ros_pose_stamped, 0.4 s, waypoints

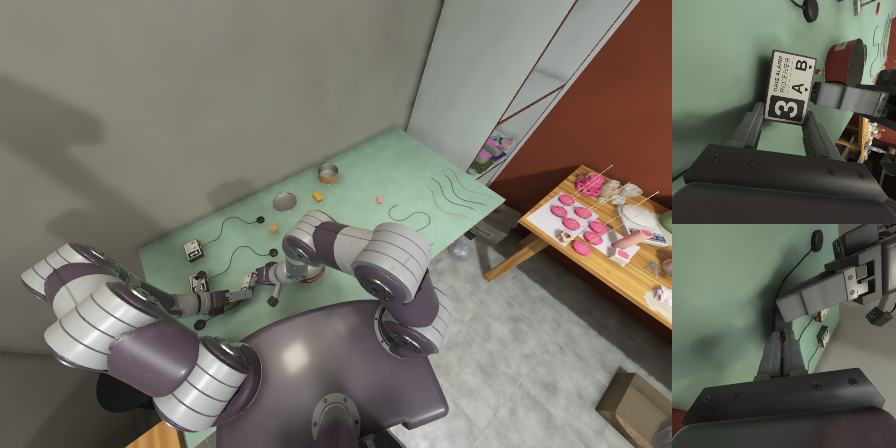R 352 188 67, 23 73 -65, 1 66 75, 8. L 324 239 42, 20 -69 -70, -24 -72 65, 54. Base. Camera 11 -16 844, 54 -15 -83, -26 -97 0
right_pose: {position: {x: 0.3519, y: 0.1884, z: 0.0674}, orientation: {x: 0.053, y: 0.906, z: 0.407, w: 0.104}}
right_gripper: {position: 0.0075}
left_pose: {position: {x: 0.3241, y: 0.2389, z: 0.0421}, orientation: {x: 0.918, y: -0.076, z: 0.140, w: 0.364}}
left_gripper: {position: 0.0543}
base: {forward: 0.0000, left: 0.0000, turn_left: 0.000}

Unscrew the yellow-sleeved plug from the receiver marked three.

right_pose: {position: {x: 0.3521, y: 0.1885, z: 0.0675}, orientation: {x: -0.103, y: 0.902, z: 0.383, w: 0.170}}
right_gripper: {position: 0.0000}
left_pose: {position: {x: 0.3242, y: 0.2386, z: 0.0424}, orientation: {x: 0.917, y: -0.076, z: 0.140, w: 0.365}}
left_gripper: {position: 0.0444}
base: {forward: 0.0000, left: -0.0001, turn_left: -0.001}
